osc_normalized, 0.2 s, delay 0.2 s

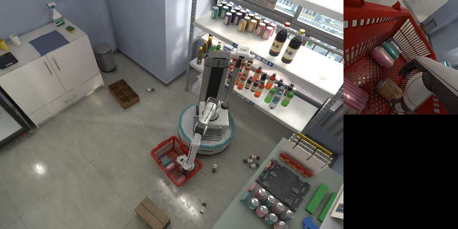R 464 -244 110, -14 23 -96, -71 -70 -7, 85, tips 22 14 176, 34 119 178, 9 120 178, -14 57 94, -31 56 84. Base. Camera 1425 -302 2333, -59 -4 -81, -8 100 1

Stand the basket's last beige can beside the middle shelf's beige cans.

[0.003, 0.007, -0.084, -0.037, -0.036, -0.001, -0.24, 0.000, 0.000, 0.000, 0.000, 0.000, 0.000, 0.000, 0.000, 0.000, 0.000, 0.000, 0.000, 0.000, 0.000, 0.000, 0.000, 0.000, 0.000]
